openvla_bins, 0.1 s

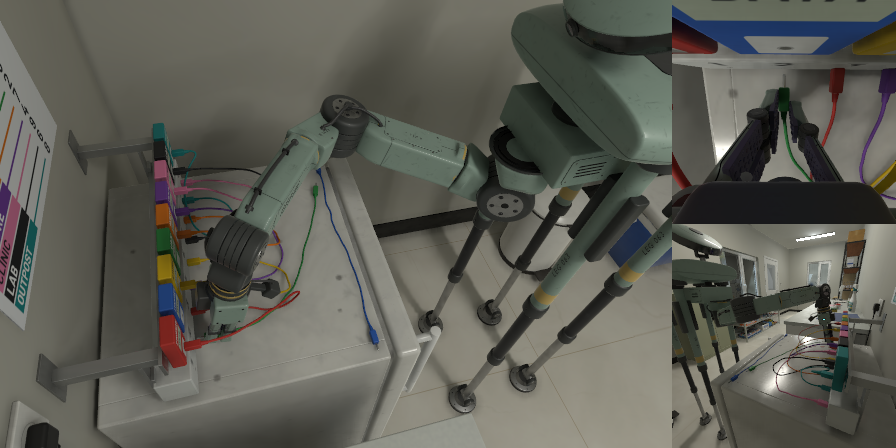R -210 188 825, -29 64 71, -26 -76 59, 11. Base. Camera 821, 5 -62 -78

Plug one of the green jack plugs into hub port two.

125 128 128 128 128 129 0 128 128 128
